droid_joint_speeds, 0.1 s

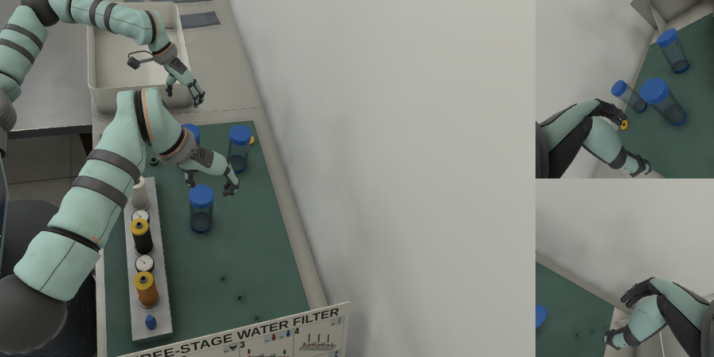R joints 148 57 -96 87 133 -109 109, 544 -119 361, 0 1 -100, 95 -30 0, 50, tips 13 8 105, 17 71 106, 4 70 106. L joints 97 92 -70 104 125 -69 21, 546 289 178, -1 0 -100, -83 56 0, 67, tips 13 1 105, 18 -79 105, 3 -79 105. Torso joints 169. Base. Camera 462 -525 985, 25 53 -81, 96 -24 14

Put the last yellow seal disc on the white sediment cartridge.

[0.00, 0.00, 0.00, 0.00, 0.00, 0.00, 0.00, 0.38, 0.000, 0.000, 0.000, 0.000, 0.000, 0.000, 0.000, 0.000, 0.000, 0.00, 0.00, 0.00, 0.00, 0.00, 0.00, 0.00, 0.22, 0.001, 0.031, 0.000, -0.011, -0.035, 0.000, 0.005, 0.156, -0.090, 0.000, 0.000, 0.000, 0.00]
